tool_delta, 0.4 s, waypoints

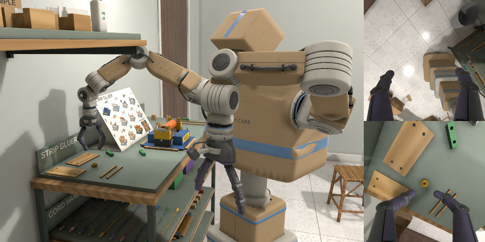R -393 445 1331, 0 100 1, 97 0 23, 38, tips 0 -28 146, 0 27 147. L 84 359 697, 0 100 0, -60 0 80, 126, tips 0 75 146, 0 -74 147. Base. Camera 1354, 0 24 97, 100 1 0

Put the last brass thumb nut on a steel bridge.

R497502574500499508501t500500500i500500500 L500500500 B500500500
